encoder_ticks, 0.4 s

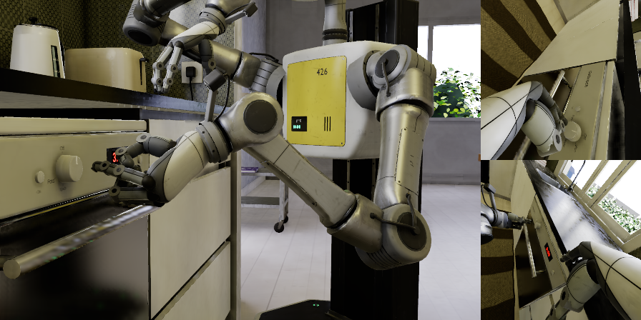R joints 106 42 -65 113 -102 98 -88, 486 18 912, 0 0 -100, 100 0 0, 104, tips 9 -10 133, 25 112 135, 7 113 135, -11 113 131. L joints 26 23 -6 112 24 -68 138, 748 242 774, 71 -71 -1, -48 -49 73, 0, tips 22 -47 87, 19 -49 133, 6 -47 80, -11 -44 72. Torso joints 456. Camera 960 905 836, -56 -83 -7, -83 56 0
3249,2522,1313,3330,887,3163,1045,104,9,-10,133,25,112,135,7,113,135,-11,113,131,2339,2306,1980,3326,2325,1274,3613,0,22,-47,87,19,-49,133,6,-47,80,-11,-44,72,456

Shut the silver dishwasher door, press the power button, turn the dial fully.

3249,2522,1312,3330,887,3163,1045,104,9,-10,133,25,112,135,7,113,135,-11,113,131,2332,2303,1979,3340,2321,1273,3613,0,23,-48,87,18,-51,134,6,-47,81,-11,-44,71,456
